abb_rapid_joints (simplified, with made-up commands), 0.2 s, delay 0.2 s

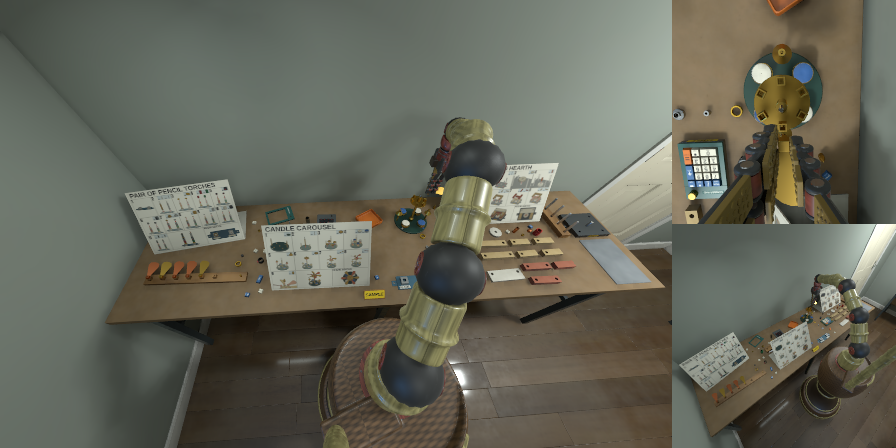R joints 43 40 17 56 0 67 -114, 587 -511 236, 0 1 -100, 95 -32 -1, 11. Torso joints 273. Base. Camera 49 157 938, 57 -22 -79, -36 -93 0
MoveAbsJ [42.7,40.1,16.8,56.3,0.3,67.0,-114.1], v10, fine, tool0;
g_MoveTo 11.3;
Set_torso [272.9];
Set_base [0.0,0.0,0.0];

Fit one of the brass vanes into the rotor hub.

MoveAbsJ [42.7,40.4,17.2,56.4,0.2,66.2,-113.9], v20, fine, tool0;
g_MoveTo 7.9;
